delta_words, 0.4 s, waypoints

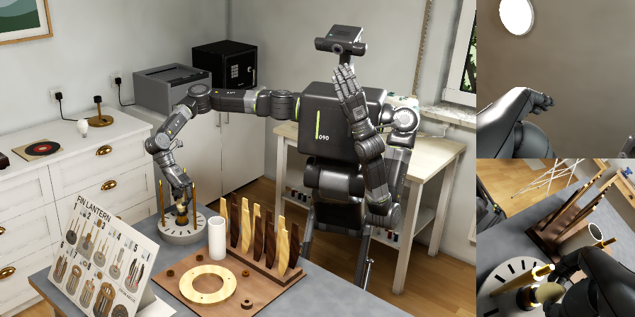R -209 907 1509, -9 100 -1, 83 7 -55, 24, tips 14 28 124, 23 66 125, 6 66 125, -10 43 56, -22 42 51. L 327 431 1432, -34 -53 78, 22 76 61, 96, tips 15 12 123, 21 -106 124, 4 -106 125, -13 -107 122, -28 -104 102. Base. Camera 1885, 0 44 90, 100 0 0

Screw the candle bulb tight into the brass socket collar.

R right 1 away 1 tipaway 0 open 2t500499500i500501500m500501500r500499500l500500500 L right 1 away 1 B500500500
